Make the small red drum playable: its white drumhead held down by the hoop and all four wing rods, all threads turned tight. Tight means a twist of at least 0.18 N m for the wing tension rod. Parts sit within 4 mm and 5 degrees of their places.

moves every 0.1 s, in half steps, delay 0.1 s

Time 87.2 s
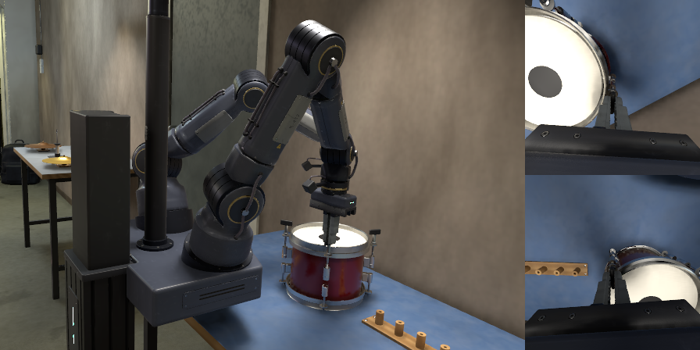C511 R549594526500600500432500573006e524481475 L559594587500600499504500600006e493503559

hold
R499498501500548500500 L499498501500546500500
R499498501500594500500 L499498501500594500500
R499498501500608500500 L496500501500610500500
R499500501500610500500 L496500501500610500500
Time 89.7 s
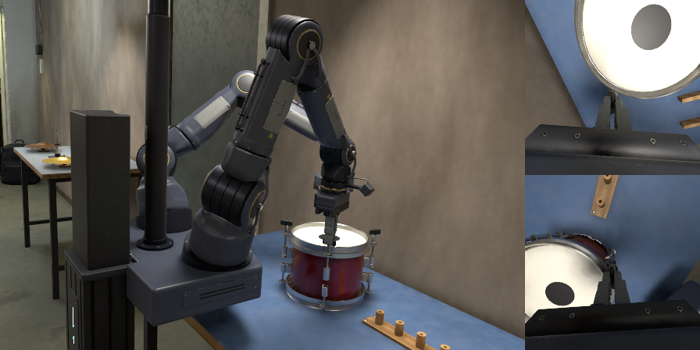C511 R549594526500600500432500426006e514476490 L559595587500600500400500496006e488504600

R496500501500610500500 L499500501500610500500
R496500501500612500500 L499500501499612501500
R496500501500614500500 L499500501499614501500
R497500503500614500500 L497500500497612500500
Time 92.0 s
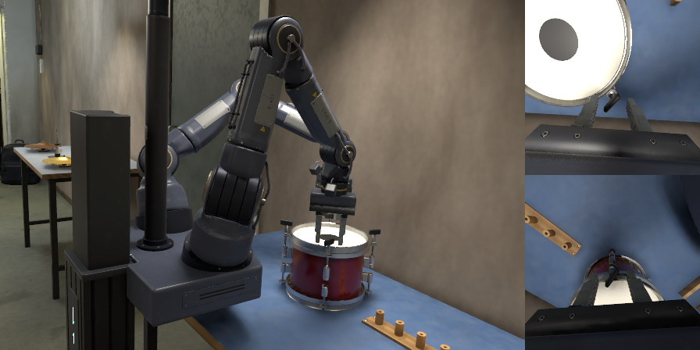C511 R549595527499600500400499507046e507475500 L559595587500600500435500576046e488508606

R499500499501388499500 L497498500500388500500
R497500500500390500500 L497498500500390500500
R497498500500388500500 L497498500501388501500
R497498500500388500500 L497500500501386501500
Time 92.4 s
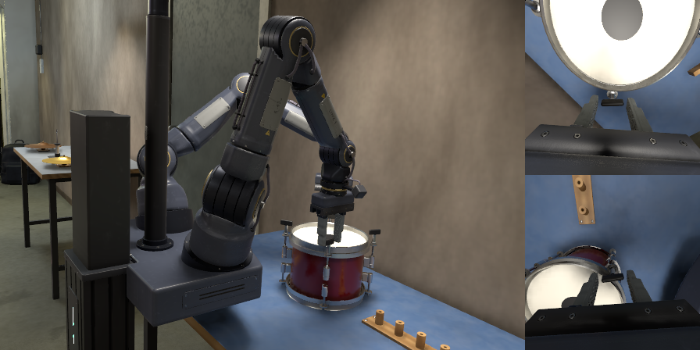C511 R549595527500600500428500430046e512475493 L559595587500600500400500503046e488504600

R496498498500388500500 L497498500500386500500
R497498500500390500500 L497498500500390500500
R497498500500390500500 L497498500500390500500
R499500499500388500500 L499500499501388499500
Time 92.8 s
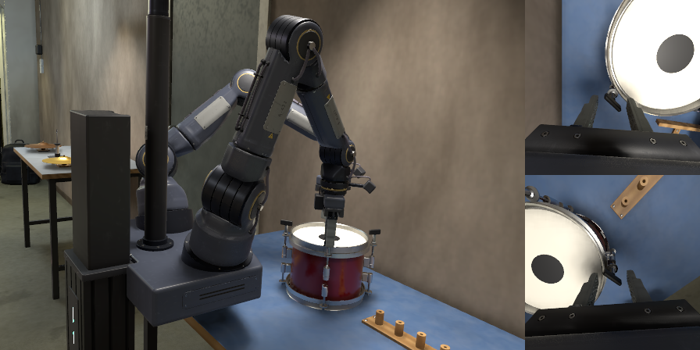C511 R549595527500600500503500400046e515476488 L559595587500600500431500427046e488501593

R499500499500388500500 L497500500501386499500
R497498500500388500500 L497498500500388500500
R499498501500386500500 L497498500500388500500
R499498501500390500500 L497498500500390500500
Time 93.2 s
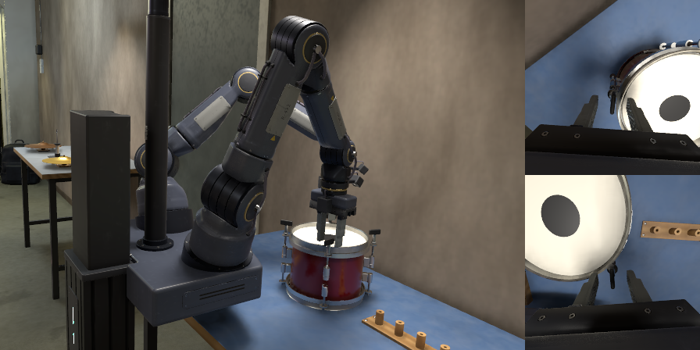C511 R549595527500600500577500436046e518477485 L559595587500600500509500400046e489499586

R497498500500392500500 L497498500500390500500
R497498500500388500500 L497498500500388500500
R497500500500388500500 L497498500500390500500
R497500500500390500500 L497500500500390500500
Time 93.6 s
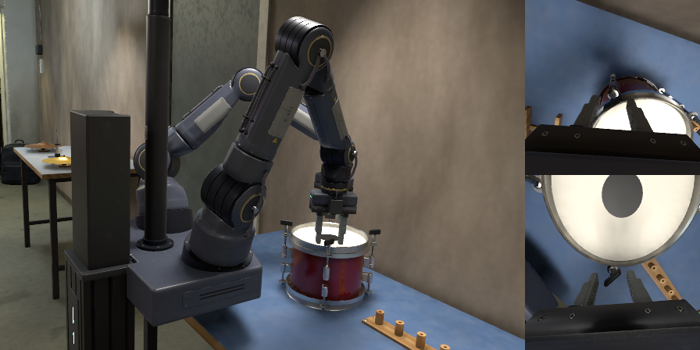C511 R549595527500600500599500515046e520478482 L559595587500600500580500440046e490499579

R497498500501390499500 L497500500500390500500
R497498500501388499500 L497498500501388501500
R497498500500388500500 L497498500500388500500
R497500500500388500500 L499498501501390499500
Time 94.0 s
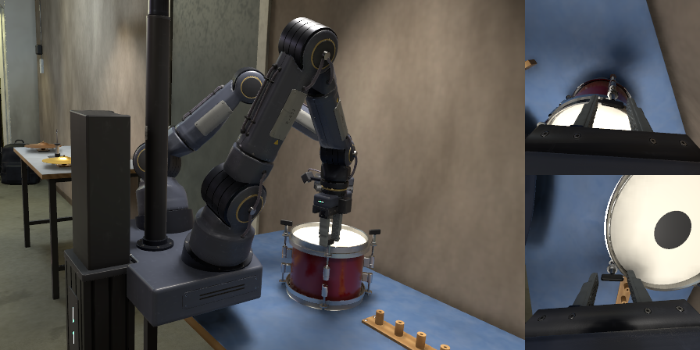C511 R549595527500600500556500583046e521479480 L559595587499600500598501519046e491499571

R499500501500388500500 L499498501501390499500
R497498500500390500460 L497498500500390500460
R497498500500388500460 L496500498500386500460e510516458
R497498500501398499460 L497498500500398500460
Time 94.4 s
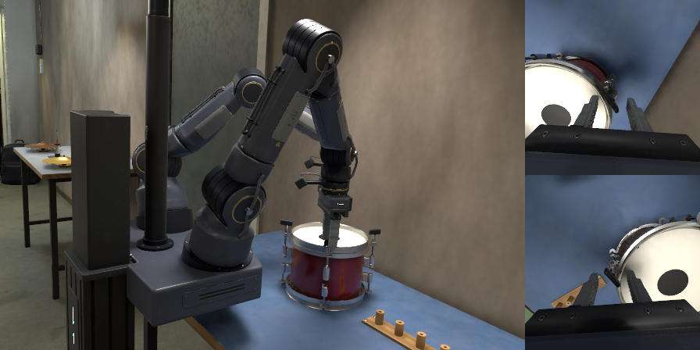C511 R549595527500600500475500597046e523480478 L559595587500600499551500586046e493501564

R497498500500434500500 L497498500500436500463
R497498500500476500465 L497498503500476500500
hold
hold
